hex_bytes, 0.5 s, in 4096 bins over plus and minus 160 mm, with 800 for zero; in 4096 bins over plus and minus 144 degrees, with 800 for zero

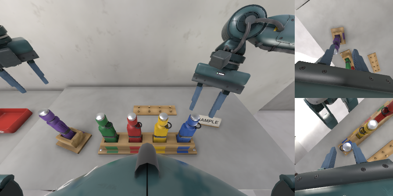R 160 243 196, -21 90 -37, -87 0 50, 43. L -361 207 269, 0 100 -1, 64 1 77, 48. Base. Head 0 45. Camera 498, 0 71 71, 100 0 0

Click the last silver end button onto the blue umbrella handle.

5F228C5768027138027368008008008008008008F9800800800800800
